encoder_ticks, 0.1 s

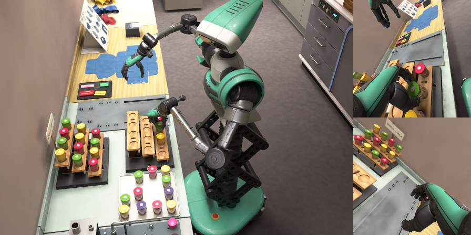R joints 90 86 -79 130 -112 70 -132, 439 -293 253, 0 0 -100, 100 -1 0, 69, tips 15 4 124, 21 89 126, 4 89 125, -13 89 122, -28 89 109. L joints 31 29 -46 126 43 -81 3, 361 -16 122, 0 0 -100, -49 87 0, 38, tips 15 -19 124, 24 -72 125, 6 -72 125, -10 -42 56, -22 -42 51. Torso joints 299. Base. Camera 564 1362 1297, -16 -76 -63, -97 23 -2
3076,3032,1147,3526,771,2839,547,69,15,4,124,21,89,126,4,89,125,-13,89,122,-28,89,109,2402,2373,1525,3478,2539,1130,2077,38,15,-19,124,24,-72,125,6,-72,125,-10,-42,56,-22,-42,51,299,0,0,2048

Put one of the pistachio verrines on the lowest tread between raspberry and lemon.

3076,3032,1147,3526,771,2839,547,70,15,4,124,21,89,126,4,88,125,-12,89,122,-28,91,109,2398,2375,1525,3478,2538,1136,2075,23,15,-30,122,23,-67,124,6,-67,123,-10,-43,56,-21,-41,51,299,0,0,2048
